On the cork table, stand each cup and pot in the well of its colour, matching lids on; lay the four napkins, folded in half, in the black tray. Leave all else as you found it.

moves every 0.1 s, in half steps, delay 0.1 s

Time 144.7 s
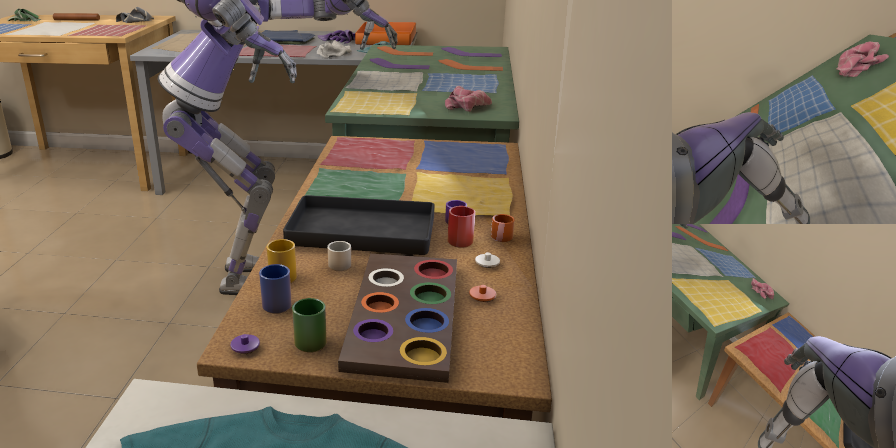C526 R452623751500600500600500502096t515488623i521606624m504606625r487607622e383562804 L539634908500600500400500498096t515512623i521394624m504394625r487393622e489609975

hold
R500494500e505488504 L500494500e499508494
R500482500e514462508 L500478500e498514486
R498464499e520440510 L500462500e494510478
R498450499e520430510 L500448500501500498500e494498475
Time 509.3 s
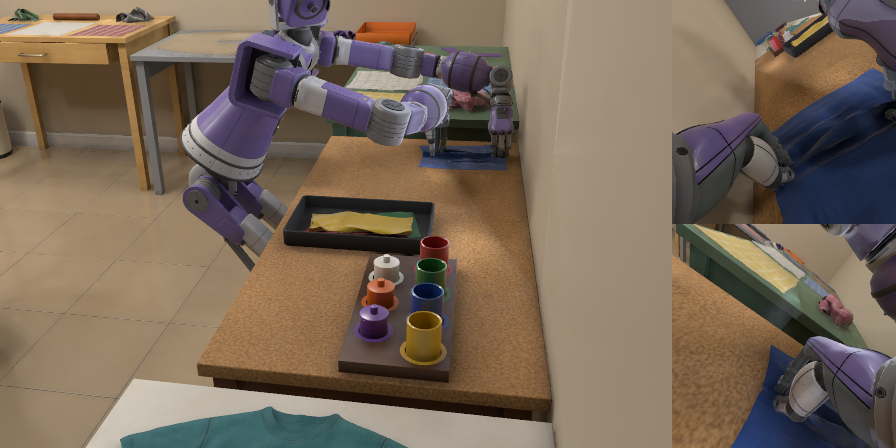C526 R570679744500600501522499598000t515531623i520544623m505547624r488547622e530627655 L614679733500600499511501599000t515464625i520451625m504454625r487453622e553621783

Rt504528489 Lt503468485
Rt504529489 Li498519491
hold
hold
Rt504529489
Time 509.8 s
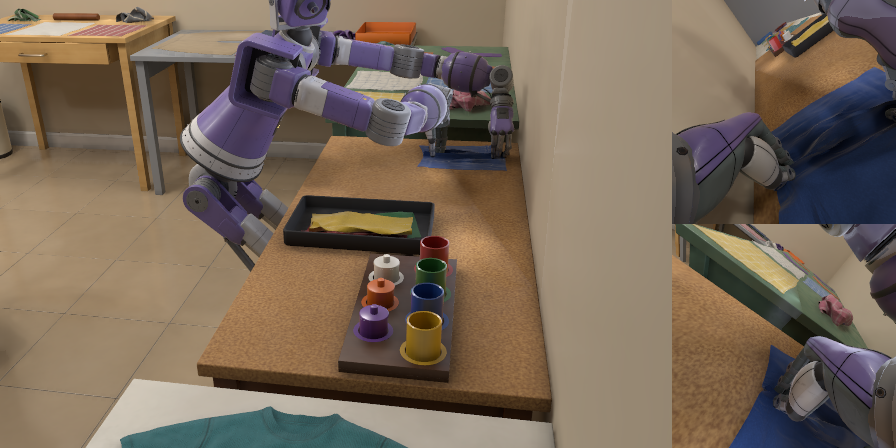C526 R570679744501600501522499598000t514532623i520545624m503546625r488547622e530627655 L614679733500600499511501599000t516464625i521451625m507453625r487453622e553621783

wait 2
R500502500 L497504500
R500498500 L497500500
R500492500e502490497 L499494502
R498488499e502486497 L499488502
R498486499 L497484500
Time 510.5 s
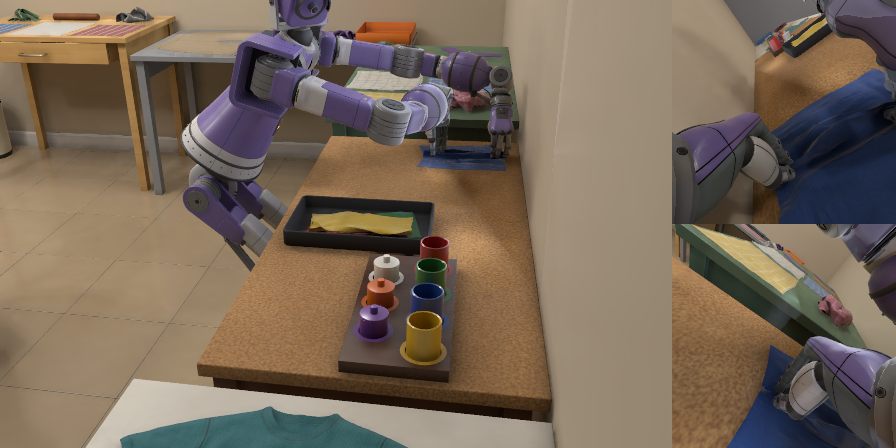C526 R570678743500600501522499598000t515533623i520545624m503545624r488547622e530626655 L614678733500600499511501599000t516464625i521451625m507453625r487453622e553620784

R499484502 L498484499
R499484502 L497486500
R500482500 L497484500
R498482499 L497482500
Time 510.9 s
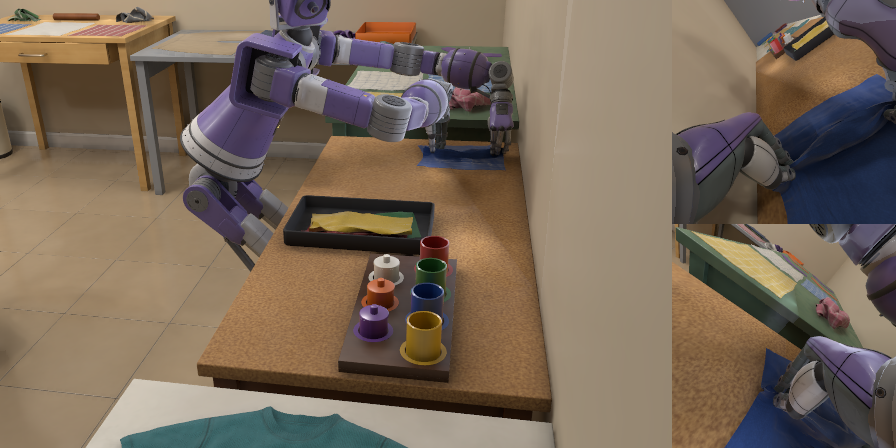C526 R570675744500600501522499598000t515533623i520545624m503545624r488547622e530624655 L613675733500600499511501599000t516464625i521451625m507453625r487453622e553619785

R498480499 L497480498500498500500
R498482499 L496480499
R500482500499500502500 L496484499502498501500e498484513
R500486500 L496488499
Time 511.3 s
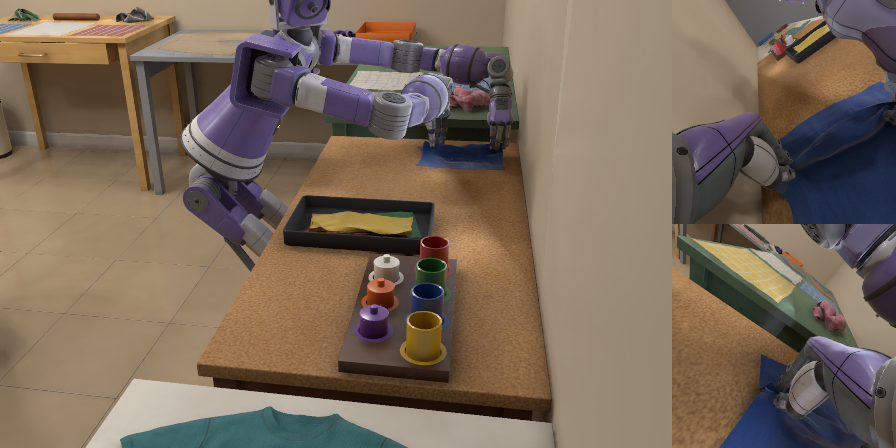C526 R569672743500600501522499598000t515533623i520545624m503545624r488547622e531623654 L613671733500600499510501599000t516464625i521451625m507453625r487453622e553617788

R500490500 L498490499
hold
hold
hold
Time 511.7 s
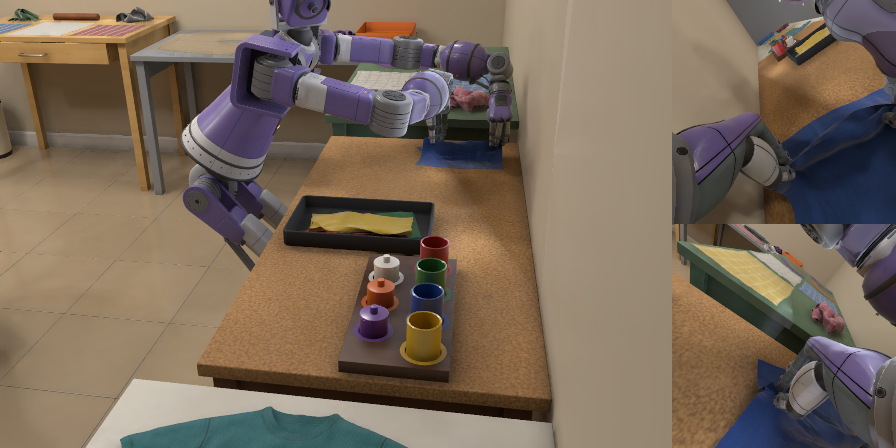C526 R569669743500600500522500598000t515533623i520545624m503545624r488547622e531621654 L612669733500600500510500600000t516464625i521451625m507453626r487453622e553615789

R499496502 L497496500
R497488500 L497490500
R497480500 L497480500501498498500
R497476498 L497476500
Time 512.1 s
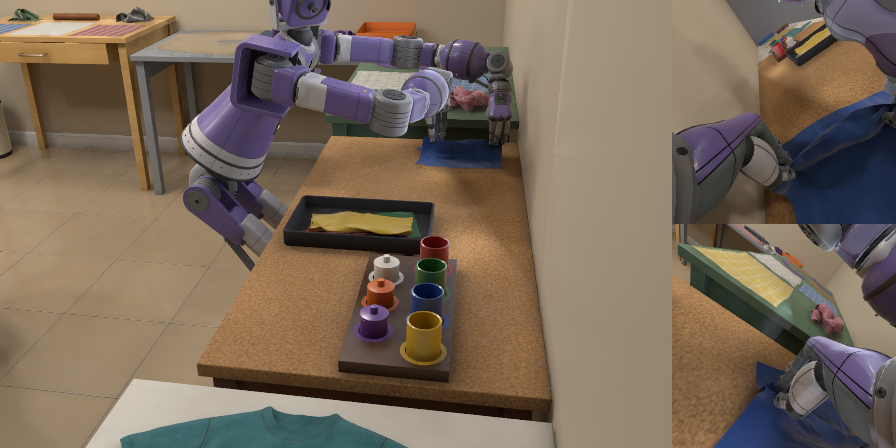C526 R569668743500600500522500598000t515533623i520545624m503545624r488547622e531621654 L612668733500600500510500600000t516464625i521451625m507453625r487453622e553615790

R496472499500498500500 L496470499500498500500
R496470499 L496470499
R496468499 L496470499
R494468498 L494468501500498500500
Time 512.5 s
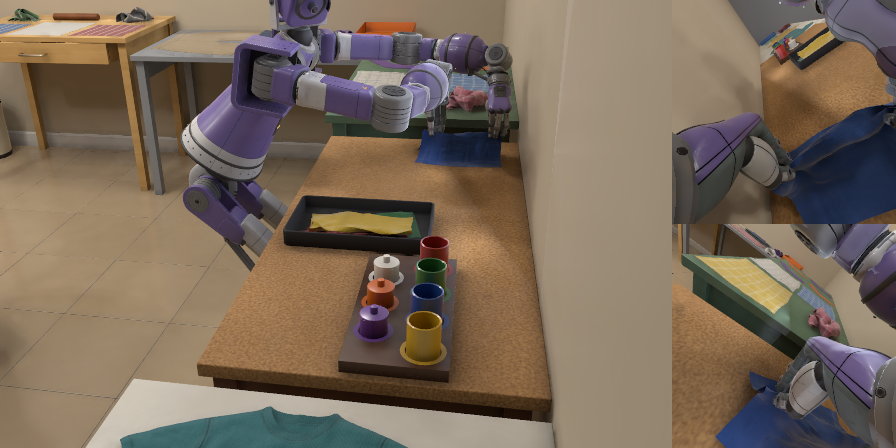C526 R568662743500600500521500598000t515533623i520545624m503545624r488547622e531618654 L611662733500600500508500600000t516464625i521451625m507453625r487453622e553612792

R494468498e502476497 L494468501
R494470498 L494470501500498500500
R492470497500498500500 L491470498
R489472494 L488470496500498500500
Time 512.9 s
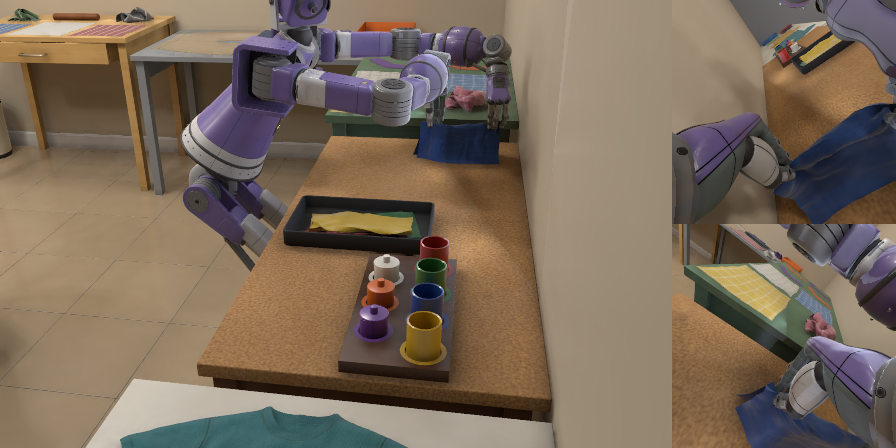C526 R567655743500600500521500598000t515533623i520545624m503545624r488547622e531613653 L610655733500600500507500600000t516464625i521451625m507453625r487453622e553609795

R485472494 L483472492500498500500
R479476492 L479476492
R471480489 L472480487499498502500e494482521
R465484484 L465484484e491486526
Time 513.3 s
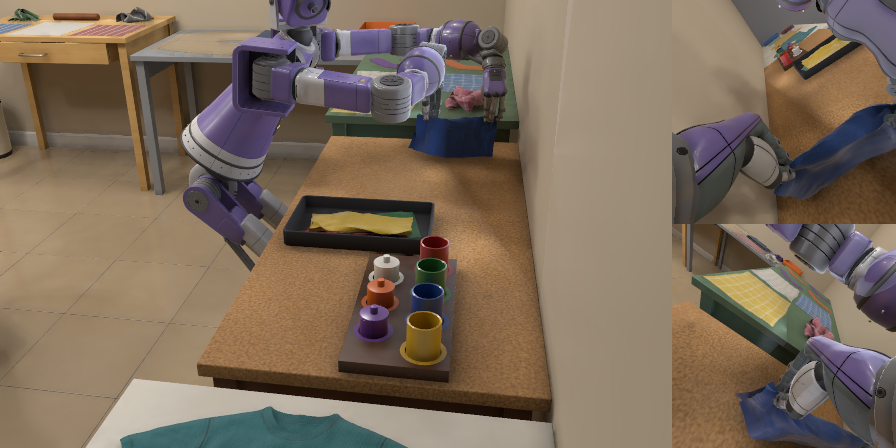C526 R563650741500600500520500598000t515533623i520545624m503545624r488547622e531611651 L606650732500600500506500600000t516464625i521451625m507453625r487453622e552607798

R459488482500498500500 L459488482500496500500
R456490479 L454490478
R453492480 L454492478
R456490479 L457492478500498500500
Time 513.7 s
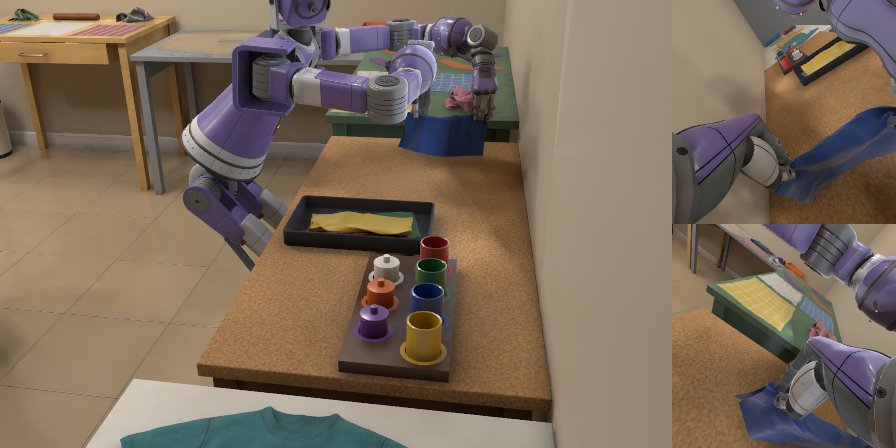C526 R555648737500600500519500598000t515533623i520545624m503545624r488547622e528610645 L597648727500600500504500600000t516464625i521451625m507453625r487453622e550605803

R457492481 L458490479
R457492481 L456490479499498502500
R460492480e483488472 L459492482499498502500
R465492484500498500500 L465494484
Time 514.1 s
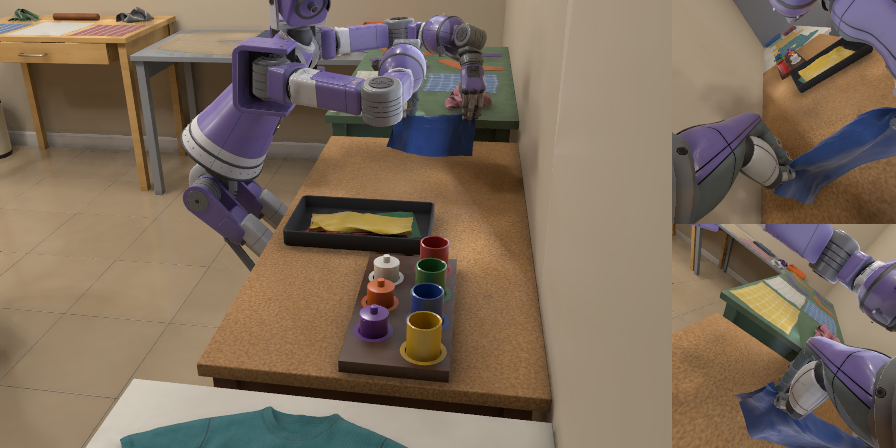C526 R546646733500600500519500598000t515533623i520545624m503545624r488547622e525609639 L588646723500600500502500600000t516464625i521451625m507453625r487453622e549604806

R471494489 L472494487500498500500e497490508
R477496490 L478496489e499484502
R483498492 L484496491e499492502
R489498494 L489496494
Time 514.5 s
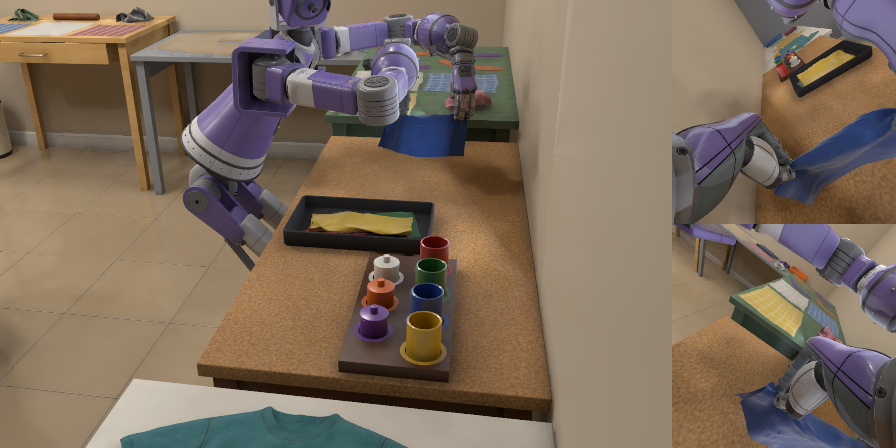C526 R540644731501600500519500598000t515533623i520545624m503545624r488547622e522608635 L583644720500600500501500600000t516464625i521451625m507453625r487453622e548602807

L494502498
R498498499
L500500500
hold
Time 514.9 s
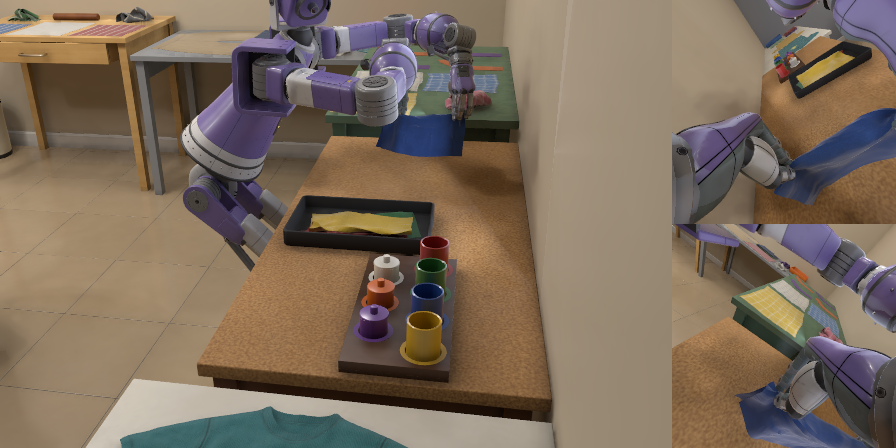C526 R539644730500600500519500598000t515533623i520545624m503545624r488547622e521608634 L582644720500600500501500600000t516464625i521451625m507453625r487453622e548602808

hold
hold
hold
B500499500
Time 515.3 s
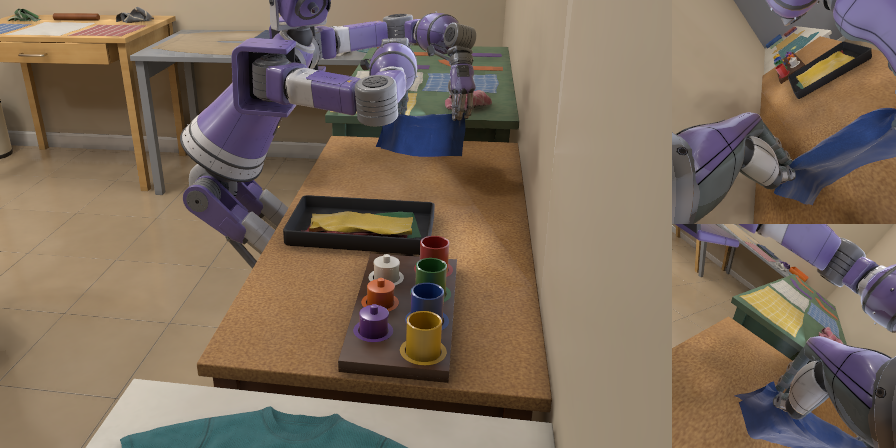C526 R539644730500600500519500598000t515533623i520545624m503545624r488547622e521608634 L582644720500600500501500600000t516464625i521451625m507453625r487453622e548602808

B498496500
B496492500
B494487500
B493482500
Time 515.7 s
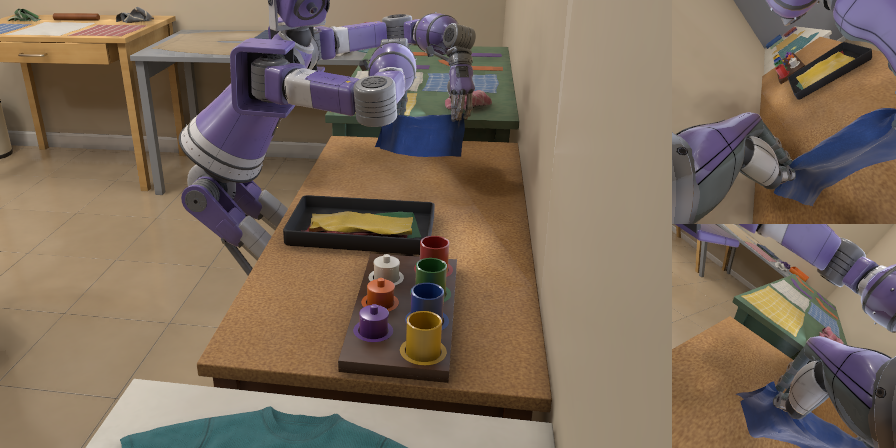C526 R538644729500600500519500598000t515533623i520545624m503545624r488547622e520608633 L581644718500600500501500600000t516464625i521451625m507453625r487453622e547602806

B491477500
B490474500
B488471500
B487468500
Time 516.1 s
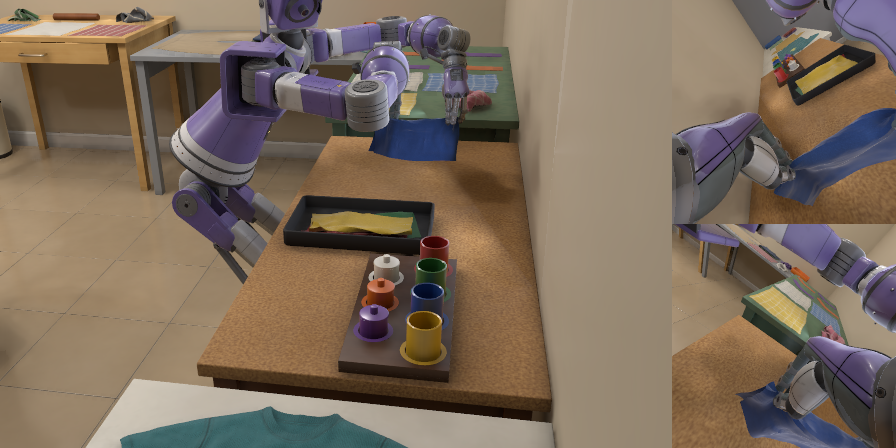C526 R531644718500600500519500598000t515533623i520545624m503545624r488547622e514608622 L574644708500600500501500600000t516464625i521451625m507453625r487453622e541602796

B486465500
B485463500
B484461500
B483460500
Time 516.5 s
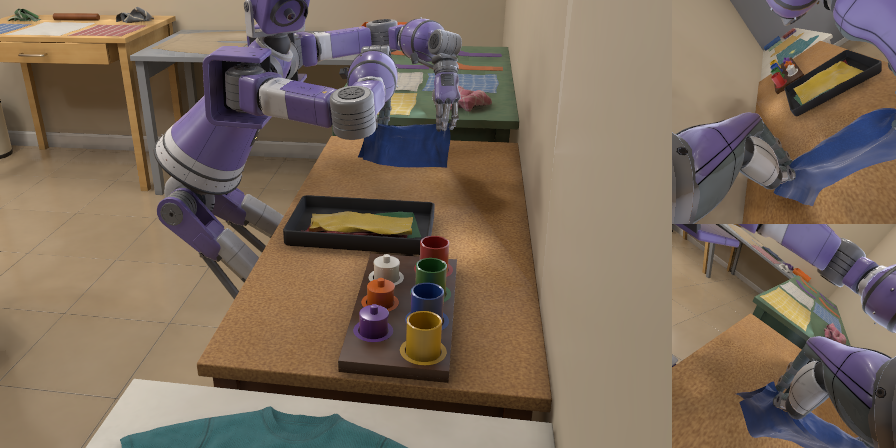C526 R523644705500600500519500598000t515533623i520545624m503545624r488547622e505608609 L566644694500600500501500600000t516464625i521451625m507453625r487453622e532602782

B483460500
B484460500
B485461500
B485462500
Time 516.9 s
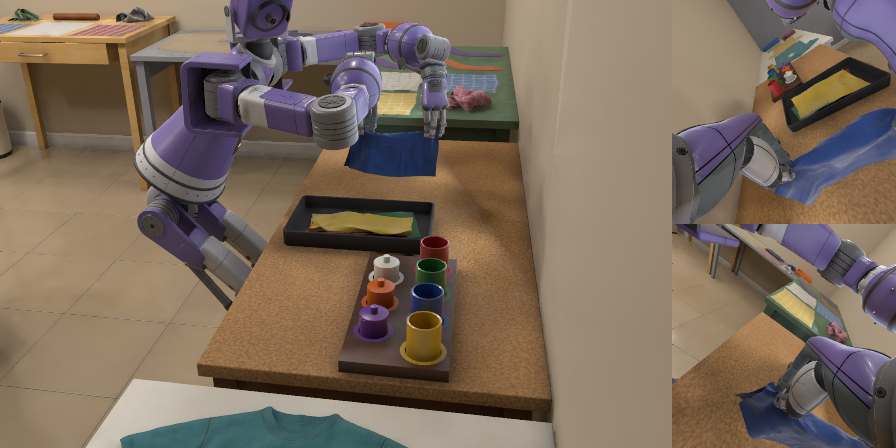C526 R513644690500600500519500598000t515533623i520545624m503545624r488547622e496608594 L556644679500600500501500600000t516464625i521451625m507453625r487453622e523602767

B485464500
B486466499
B487469499
R502500501 B488472500
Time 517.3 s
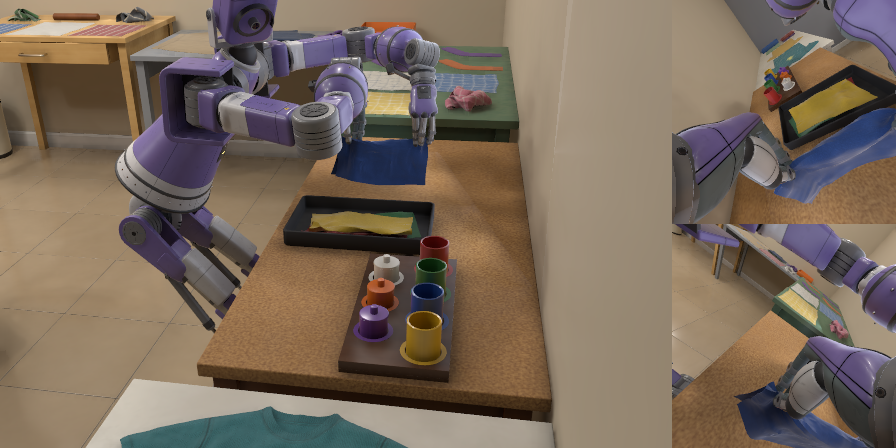C526 R505644678500600500519500598000t515533623i520545624m503545624r488547622e489608584 L549644668500600500501500600000t516464625i521451625m507453625r487453622e516602757

B490476500
B492480500
B493484500
B495488500
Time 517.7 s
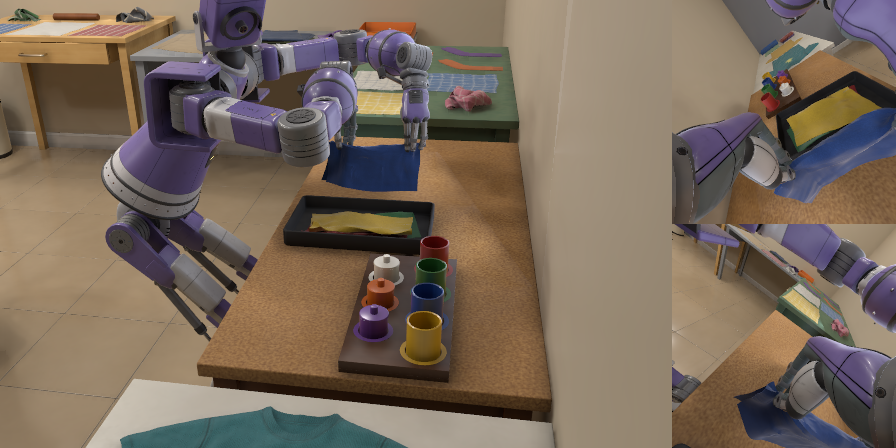C526 R500644669500600500519500598000t515533623i520545624m503545624r488547622e483608574 L543644659500600500501500600000t516464625i521451625m507453625r487453622e510602747

B497493500
hold
hold
hold
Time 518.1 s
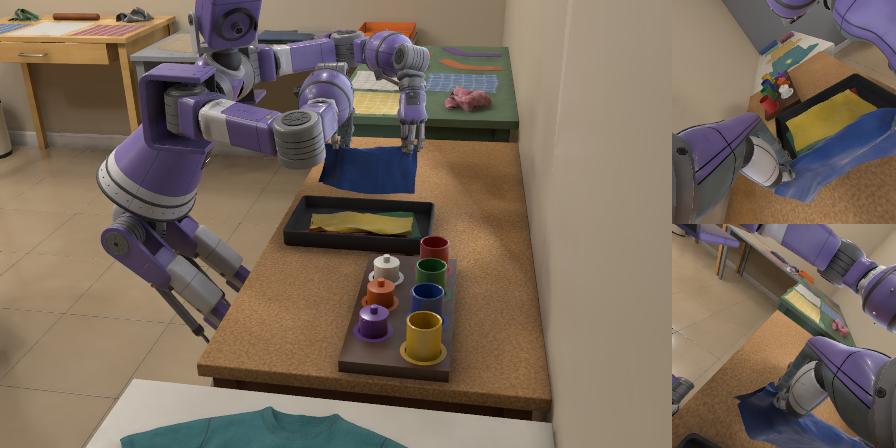C526 R498644667500600500519500598000t515533623i520545624m503545624r488547622e481608571 L541644657500600500501500600000t516464625i521451625m507453625r487453622e508602744

hold
hold
hold
hold
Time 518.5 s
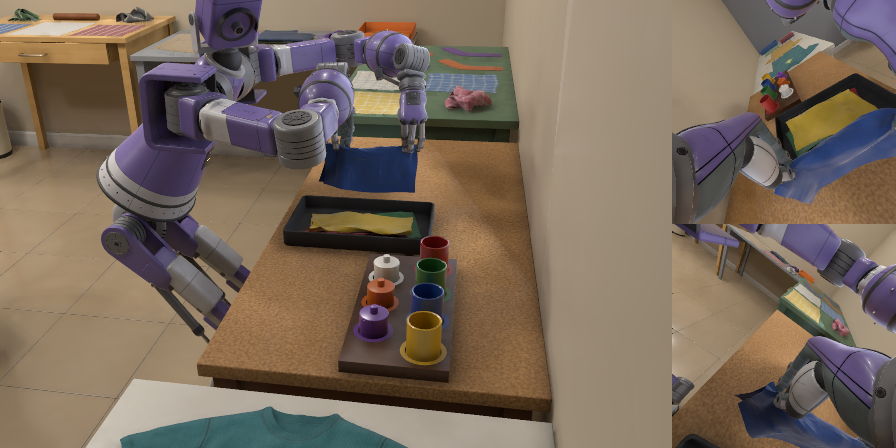C526 R498644667500600500519500598000t515533623i520545624m503545624r488547622e481608571 L541644657500600500501500600000t516464625i521451625m507453625r487453622e508602744

hold
hold
hold
hold
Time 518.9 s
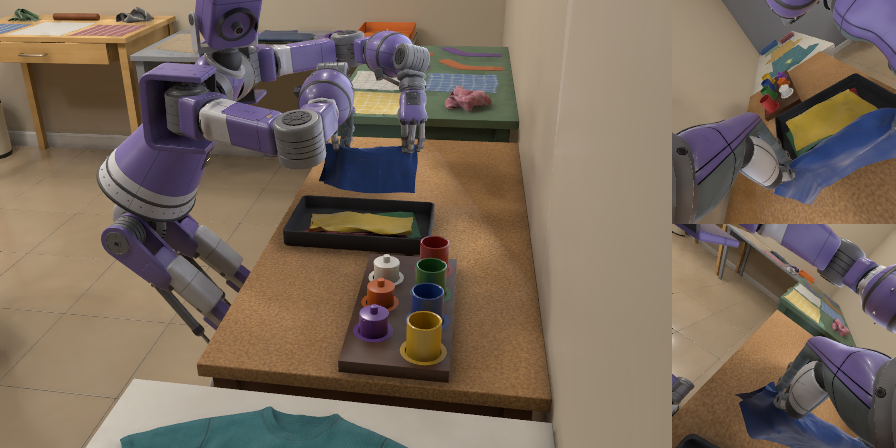C526 R498644667500600500519500598000t515533623i520545624m503545624r488547622e481608571 L541644657500600500501500600000t516464625i521451625m507453625r487453622e508602744

hold
hold
hold
hold
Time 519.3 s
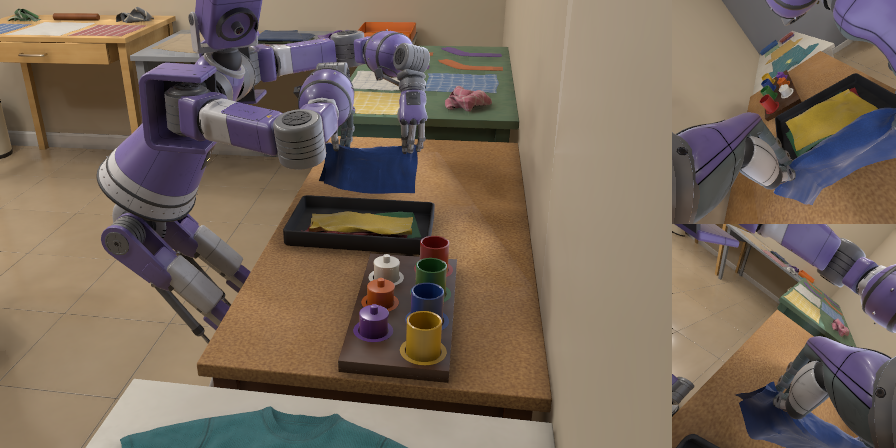C526 R498644667500600500519500598000t515533623i520545624m503545624r488547622e481608571 L541644657500600500501500600000t516464625i521451625m507453625r487453622e508602744

hold
hold
hold
R499504494 L499504494
R497506488 L498508489
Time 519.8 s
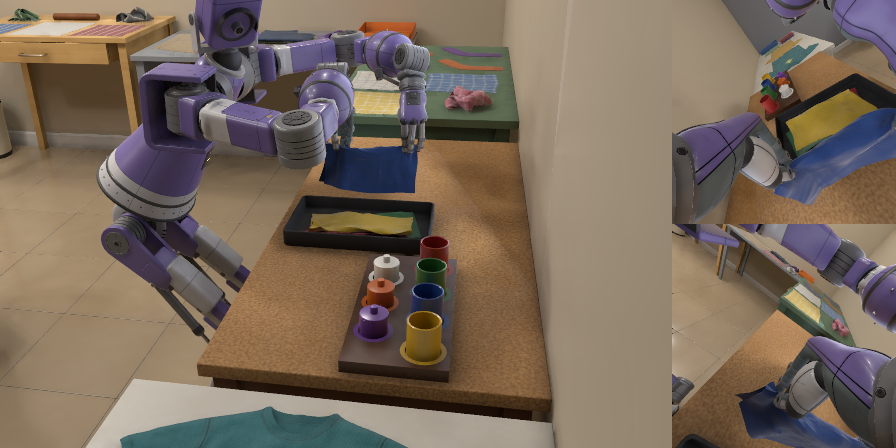C526 R498644667500600500519500598000t515533623i520545624m503545624r488547622e481608571 L541644657500600500501500600000t516464625i521451625m507453625r487453622e508602744

R496510479 L496512479
R496514475 L495516474
R494516471 L494518468
R495516469 L495518466
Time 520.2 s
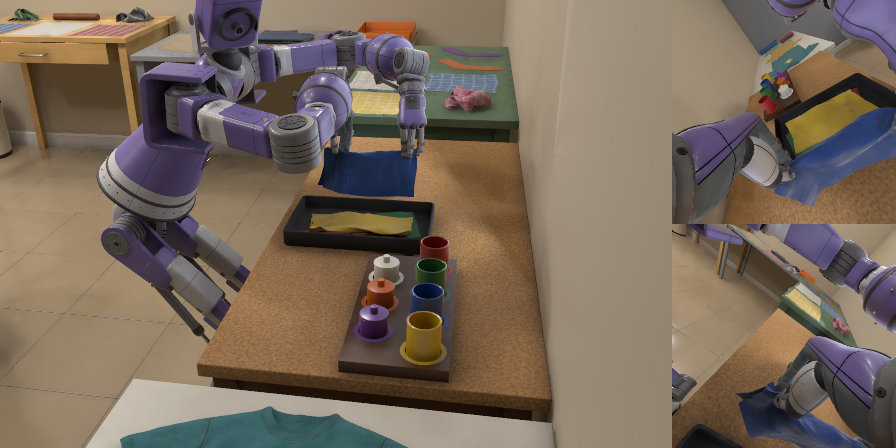C526 R498646663500600500519500598000t515533623i520545624m503545624r488547622e478609568 L541647653500600500501500600000t516464625i521451625m507453625r487453622e509603742

R494516468 L495514464
R494514468 L495512464
R494510468 L493510462
R494508468 L493508462
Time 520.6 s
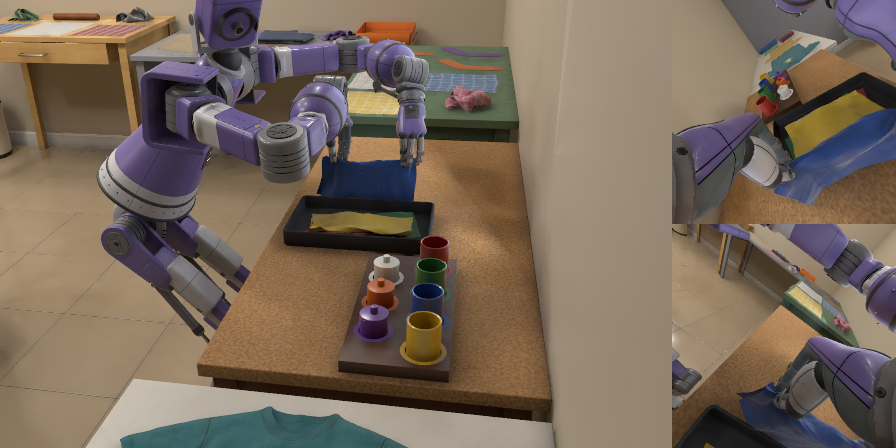C526 R497650657500600500519500598000t515533623i520545624m503545624r488547622e473611562 L540650646500600500501500600000t516464625i521451625m507453625r487453622e511604736

R493506465 L493506462e508494469
R493506465 L493506462
R492506464 L493504462
R492506464 L492504464
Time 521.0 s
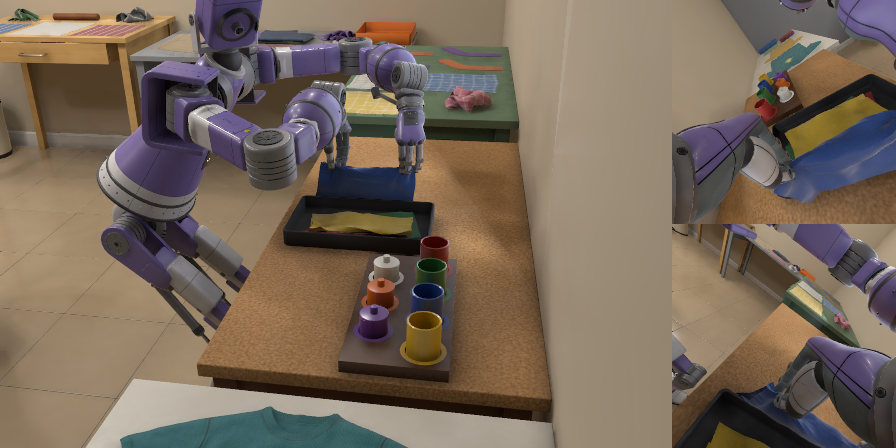C526 R495651649500600500519500598000t515533623i520545624m503545624r488547622e465613556 L538651637500600500501500600000t516464625i521451625m507453625r487453622e513604728

R493506462e464494475 L492506464
R495508464 L495510466
R495510466 L495510469
R494512471 L495512474
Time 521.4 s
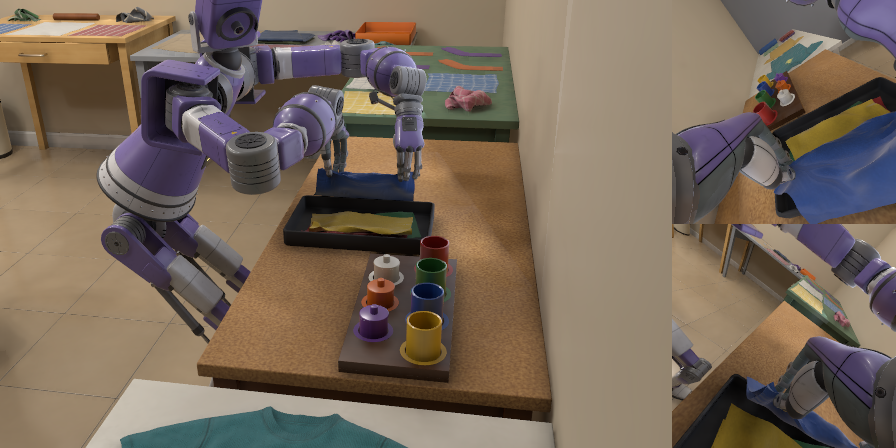C526 R494652643500600500519499598000t515533623i520545624m503545624r488547622e459612552 L537652631500600500501500600000t516464625i521451625m507453625r487453622e514604724

R495512474 L495512476
R495512476 L494514478
R495514476 L497516478
R495516476 L497516478
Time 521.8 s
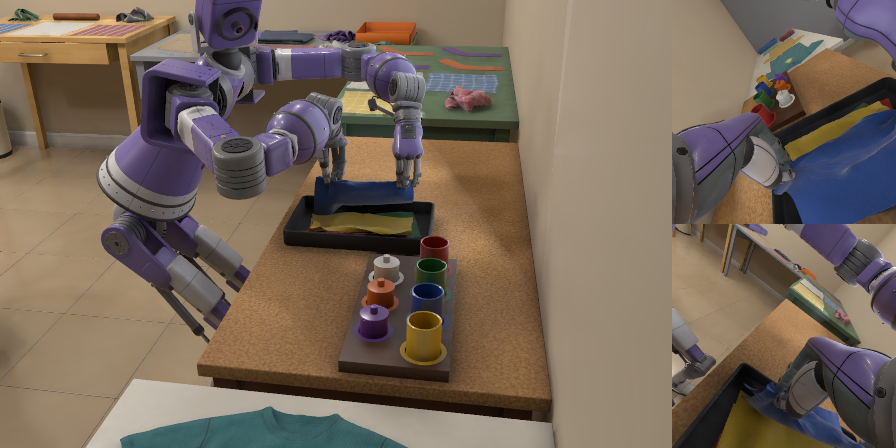C526 R493655637500600500519500598000t515533623i520545624m503545624r488547622e453613549 L536655626500600500501500600000t516464625i521451625m507453625r487453622e514606719

R495518476 L496516479
R496518479 L496516479
R497516480 L497518480
R497518480 L497518480
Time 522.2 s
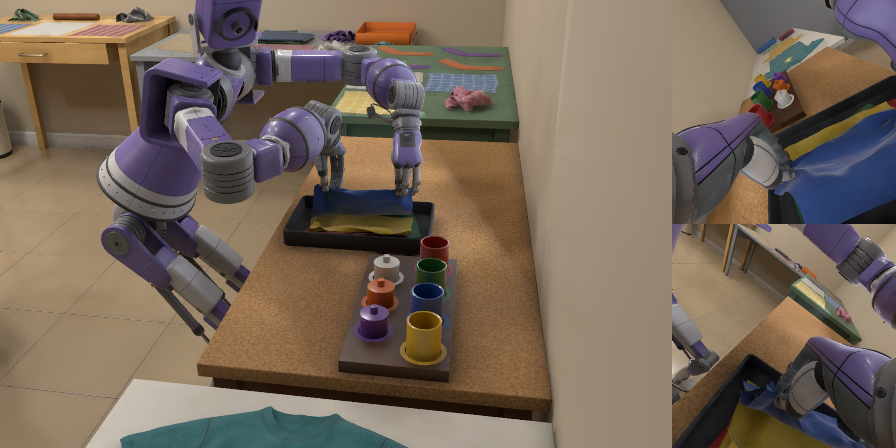C526 R492658632500600500519499598000t515533623i520545624m503545624r488547622e448614547 L535658621500600500501500600000t516464625i521451625m507453625r487453622e514607715

R497518480 L494518481e500502483
R496518479 L496516482
R496518479 L496516482
R497518480 L497516480
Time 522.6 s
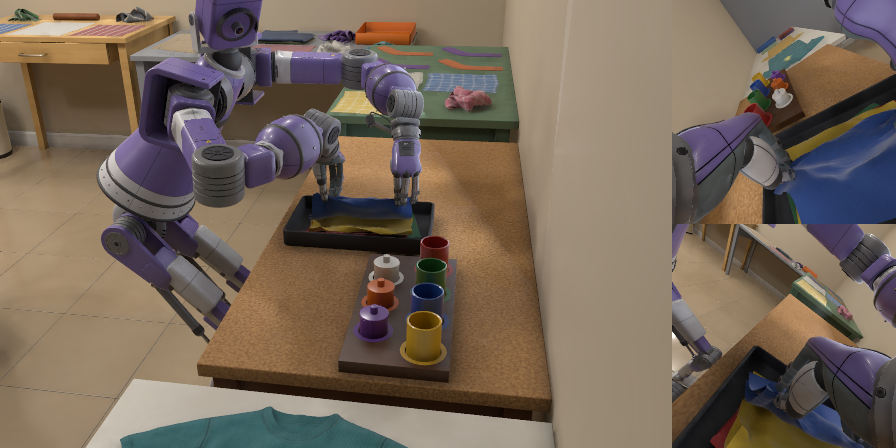C526 R491662628500600500519500598000t515533623i520545624m503545624r488547622e444615545 L534662617500600500501500600000t516464625i521451625m507453625r487453622e514609711

R499518482 L497520480
R496518482 L498518483
R496518482 L498518483
R496518482 L496518482
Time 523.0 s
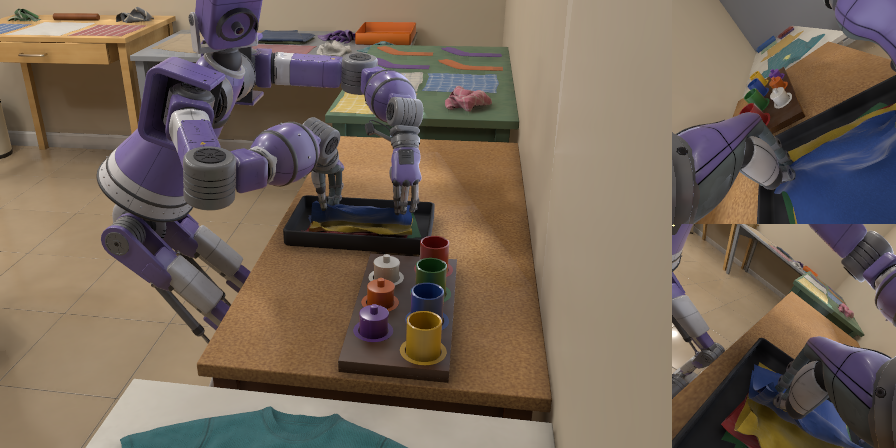C526 R490666624500600500519500598000t515533623i520545624m503545624r488547622e440616544 L534666613500600500501500600000t516464625i521451625m507453625r487453622e514611707

R497518480 L496518482
R496518482 L498516483
R496514485 L498514486
R498510489 L498512489
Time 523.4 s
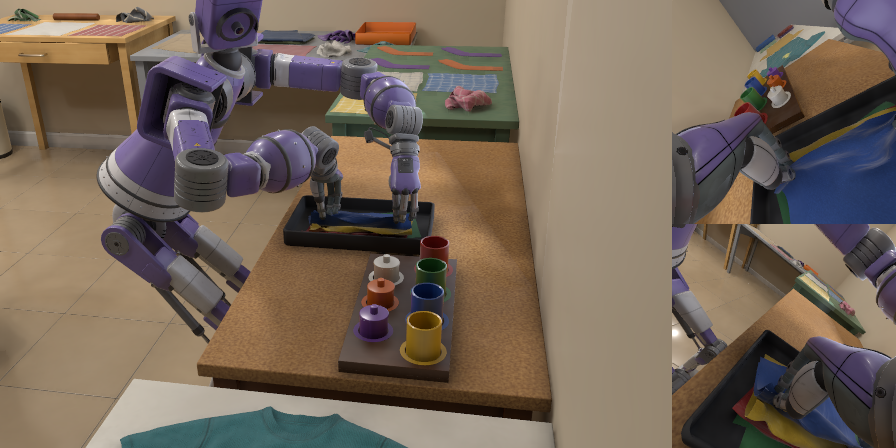C526 R490669620500600500519500598000t515533623i520545624m503545624r488547622e437616543 L533669610500600500501500600000t516464625i521451625m507453625r487453622e514613704

R499506494 L499506494
R500502497
hold
hold
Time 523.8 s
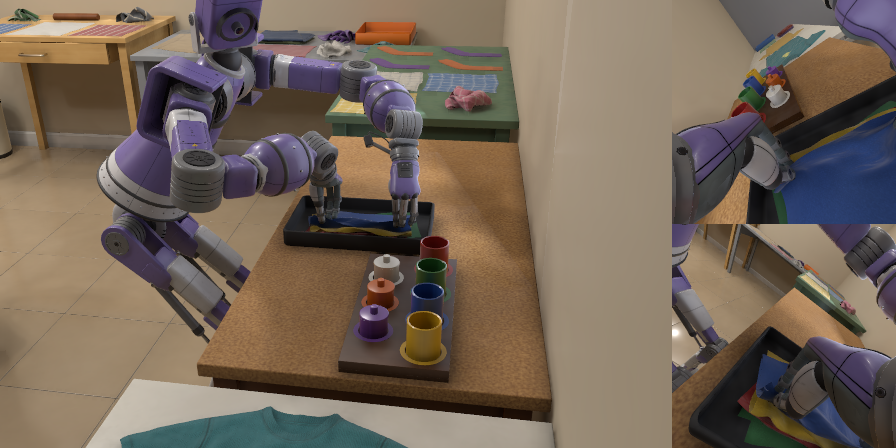C526 R489671619500600500519500598000t515533623i520545624m503545624r488547622e435616543 L533671608500600500501500600000t516464625i521451625m507453625r487453622e513614702

hold
Rt503527489
Rt502519494i500494497m501500499r499507501 Lt501479491i499509495m498502497r499493501
Rt501501499i501513501m500516501r499517501 Lt500499497i501489501m498487500r499484501
Rt500488501i500523502m500522501r498526502 Lt499514500i500479501m498477501r500477500
Rt500484502i500523501m500524501r501518500 Lt499519501i500480501m499480501
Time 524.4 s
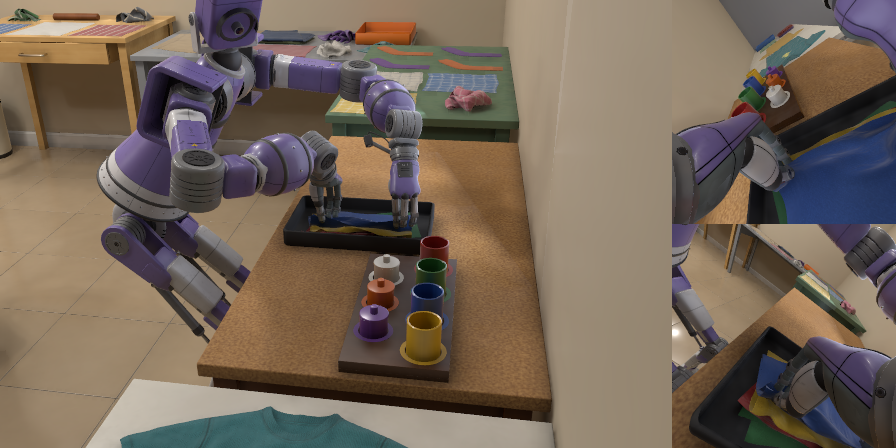C526 R489671619500600500519500598002t515536623i521551625m503553625r487558623e435616543 L533671608500600500501500600000t516462623i521446625m505447625r486443623e513614702

Rt500486502i499518500m501515500r501507498 Lt499517502i500484500m499487500r501492499
Rm501508500r501504498 Lt500507500i500493499m499493499r501494500
Rt500499500i500503500 Lt500501500r500496500
hold
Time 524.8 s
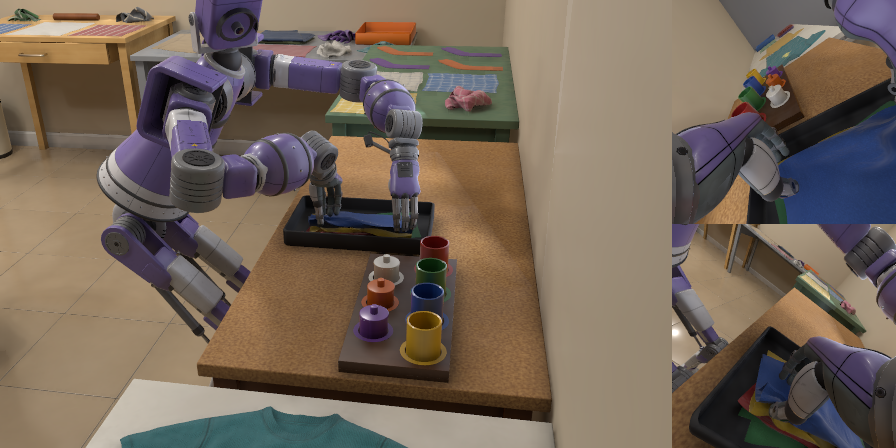C526 R489671619500600500519500598038t515520625i521573625m504572625r488572621e435616543 L533671608500600500501500600037t515480624i521427626m504428625r488429622e513614702

hold
hold
R500494497 L500494497
R498488496 L499488494
R499482494 L498482493
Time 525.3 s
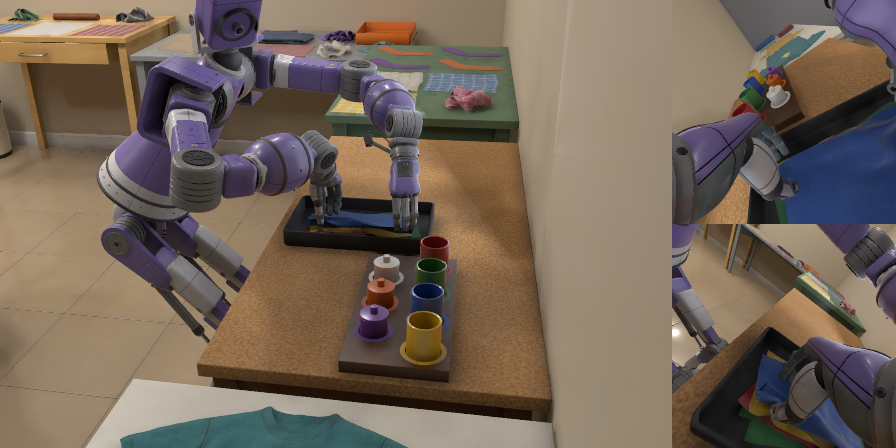C526 R489670618500600500519500598038t515520625i521573625m504573625r488574621e435616543 L533670608500600500501500600038t515480625i521427625m504427625r487426622e513614702

R499480494 L498480493
R499478494 L498478493
R499478494 L499480494
R499476494 L501476496e501480496
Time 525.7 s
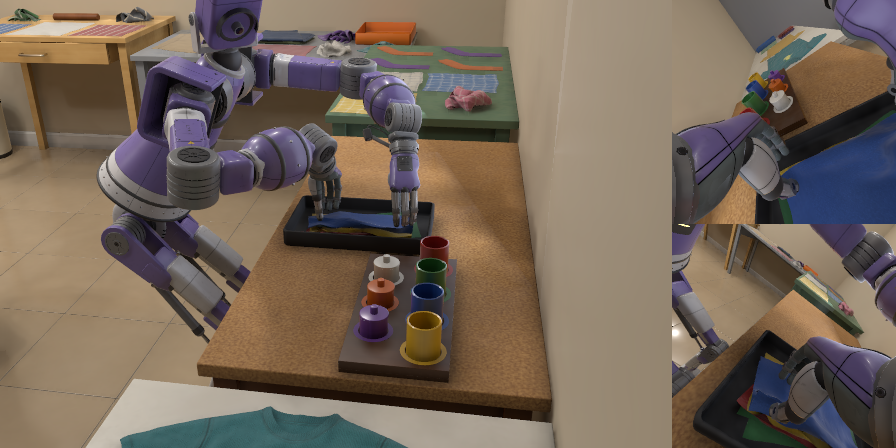C526 R489666617500600500519500598038t515520625i521573625m504573625r488574621e434615542 L532666607500600500501500600038t515480625i521427625m504427625r487426622e513612701

R498472496 L500472497
R498462499e500484500 L500462497
R500456500e503480500 L500454500
R502456501 L500452500
